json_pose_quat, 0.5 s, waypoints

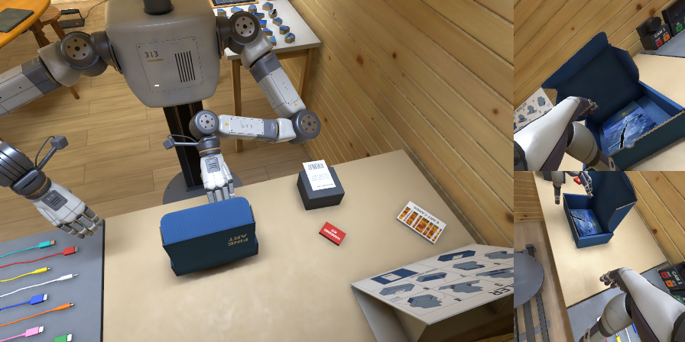R 420 -315 958, -35 -13 -93, 72 60 -35, 96, tips 15 -12 123, 21 106 124, 4 106 125, -13 107 122, -28 103 103. L 472 32 922, 28 0 -96, -96 0 -28, 96, tips 15 14 123, 21 -107 123, 4 -108 125, -13 -108 121, -27 -104 103. Base. Camera 919 12 1646, -58 18 -80, 28 96 2
{"right": {"position": [0.420, -0.315, 0.958], "rotation": [0.132, -0.425, -0.885, 0.135], "gripper": 0.096, "thumb": [0.015, -0.012, 0.123], "index": [0.021, 0.106, 0.124], "middle": [0.004, 0.106, 0.125], "ring": [-0.013, 0.107, 0.122], "little": [-0.028, 0.103, 0.103]}, "left": {"position": [0.472, 0.032, 0.922], "rotation": [0.098, -0.700, 0.700, -0.101], "gripper": 0.096, "thumb": [0.015, 0.014, 0.123], "index": [0.021, -0.107, 0.123], "middle": [0.004, -0.108, 0.125], "ring": [-0.013, -0.108, 0.121], "little": [-0.027, -0.104, 0.103]}, "base": [0.000, 0.000, 0.000]}

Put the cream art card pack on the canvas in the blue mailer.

{"right": {"rotation": [0.132, -0.425, -0.885, 0.136], "thumb": [0.015, -0.013, 0.123], "middle": [0.004, 0.106, 0.126], "little": [-0.028, 0.104, 0.103]}, "left": {"position": [0.459, 0.151, 0.927], "rotation": [0.028, -0.720, 0.693, -0.030], "thumb": [0.016, 0.034, 0.110], "index": [0.021, -0.126, 0.110], "middle": [0.004, -0.124, 0.113], "ring": [-0.013, -0.129, 0.106], "little": [-0.030, -0.124, 0.086]}}
